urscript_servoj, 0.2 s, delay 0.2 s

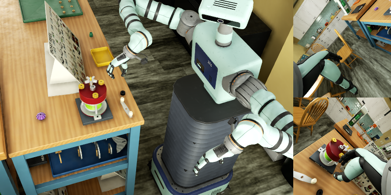R joints 97 63 -71 128 100 -111 132, 467 -130 181, 1 0 -100, 99 -16 1, 30, tips 12 18 104, 20 60 105, 6 61 105. L joints -26 83 64 123 120 -99 53, 355 448 249, 0 0 -100, -100 0 0, 81, tips 13 10 103, 18 -89 104, 3 -90 105. Torso joints 218. Base. Camera 841 877 1188, -32 -61 -73, -92 39 8
servoj([1.6860, 1.0986, -1.2425, 2.2337, 1.7443, -1.9447, 2.3064]) # right
rq_move(161) # right
set_thumb([0.012, 0.018, 0.104]) # right
set_index([0.020, 0.060, 0.105]) # right
set_middle([0.006, 0.061, 0.105]) # right
servoj([-0.4615, 1.4536, 1.1125, 2.1458, 2.0996, -1.7207, 0.9165]) # left
rq_move(0) # left
set_thumb([0.013, 0.010, 0.103]) # left
set_index([0.018, -0.089, 0.104]) # left
set_middle([0.003, -0.090, 0.105]) # left
set_torso([0.218])
set_base([0.000, 0.000, 0.0000])

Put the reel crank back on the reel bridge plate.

servoj([1.4359, 1.0558, -1.2683, 2.3112, 1.4239, -1.8379, 2.2120]) # right
rq_move(159) # right
set_thumb([0.013, 0.018, 0.105]) # right
servoj([-0.4617, 1.4513, 1.1123, 2.1469, 2.0983, -1.7208, 0.9154]) # left
set_base([0.000, 0.000, -0.0007])
